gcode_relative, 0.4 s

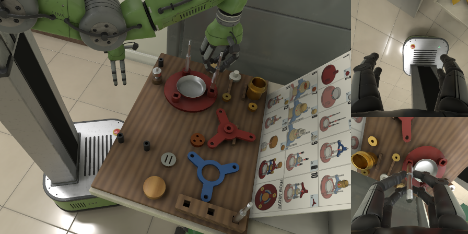R 507 -156 997, -1 0 -100, -100 -5 1, 9, tips 19 -12 146, 18 13 145, -18 6 143, -18 -5 143. L 208 161 696, 0 0 -100, 0 -100 0, 126, tips 18 74 147, 18 -74 147, -18 -74 147, -18 74 147. Base. Camera 265 -697 1526, 14 57 -81, 98 -16 6

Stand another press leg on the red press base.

T1 G91 G1 X0.4 Y-0.1 Z-14.7 A-0.1 B-0.6 C0.0 S0.0
